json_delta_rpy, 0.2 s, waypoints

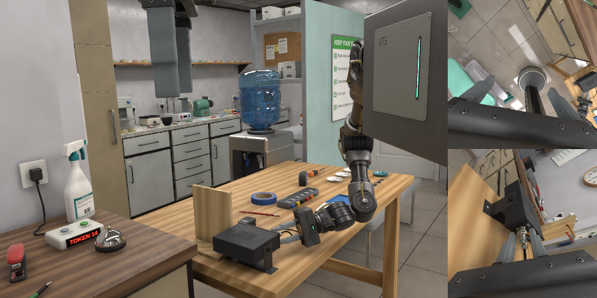R 317 -347 64, 96 22 -17, 21 -18 96, 29. L 497 301 534, 0 0 -100, 0 -100 0, 110. Base. Camera 445 682 535, 2 -98 -19, -100 -1 -5

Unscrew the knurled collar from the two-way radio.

{"right": {"position": {"x": 0.8, "y": -0.4, "z": -0.1}, "rotation": {"roll": 15.4, "pitch": 17.6, "yaw": 3.0}}, "left": {"position": {"x": -0.1, "y": 0.1, "z": 0.2}}, "base": {"forward": 0.1, "left": 0.0, "turn_left": 0.0}}
